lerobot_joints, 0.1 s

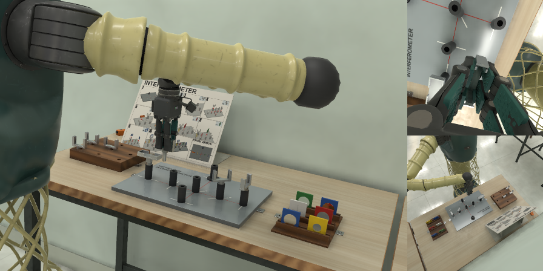R joints 81 53 86 131 78 85 -15, 535 -154 165, 1 1 -100, -100 -7 -1, 14. Torso joints 822. Base. Camera -590 -910 590, 84 47 -28, 51 -86 9
{"j1.pos": 80.6, "j2.pos": 53.3, "j3.pos": 86.4, "j4.pos": 131.4, "j5.pos": 78.1, "j6.pos": 85.0, "j7.pos": -15.4, "grip.pos": 12, "t1.pos": 822.2, "forward.pos": 0.0, "left.pos": 0.0, "turn_left.pos": 0.0}

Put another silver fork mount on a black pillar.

{"j1.pos": 80.0, "j2.pos": 60.2, "j3.pos": 85.8, "j4.pos": 133.2, "j5.pos": 77.4, "j6.pos": 84.0, "j7.pos": -20.3, "grip.pos": 0, "t1.pos": 822.3, "forward.pos": 0.0, "left.pos": 0.0, "turn_left.pos": 0.0}
